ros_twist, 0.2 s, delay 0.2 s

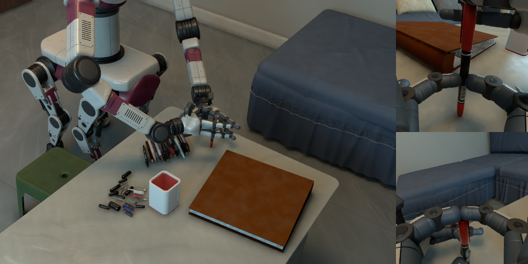R 693 -131 154, 47 88 2, 88 -47 -7, 0, tips 0 -10 129, 23 93 137, 0 4 130, -23 91 138. L 687 -134 69, 70 -71 -8, -71 -70 0, 3, tips 0 13 129, 23 -89 140, 0 -8 132, -23 -77 145. Camera 1419 -1468 1240, -41 68 -61, 83 55 6

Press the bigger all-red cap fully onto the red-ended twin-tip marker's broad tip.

right_twist: {linear: {x: 0.001, y: 0.001, z: -0.016}, angular: {x: 0.00, y: 0.00, z: 0.00}}
right_gripper: {position: 0.000}
right_thumb: {thumb_x: 0.000, thumb_y: 0.046, thumb_z: -0.030}
right_index: {index_x: 0.000, index_y: -0.020, index_z: 0.013}
right_middle: {middle_x: 0.000, middle_y: -0.072, middle_z: -0.058}
right_ring: {ring_x: 0.000, ring_y: -0.018, ring_z: 0.013}
left_twist: {linear: {x: 0.000, y: 0.000, z: 0.000}, angular: {x: 0.00, y: 0.00, z: 0.00}}
left_gripper: {position: 0.000}
left_thumb: {thumb_x: 0.000, thumb_y: 0.000, thumb_z: 0.000}
left_index: {index_x: 0.000, index_y: 0.000, index_z: 0.000}
left_middle: {middle_x: 0.000, middle_y: 0.000, middle_z: 0.000}
left_ring: {ring_x: 0.000, ring_y: 0.000, ring_z: 0.000}
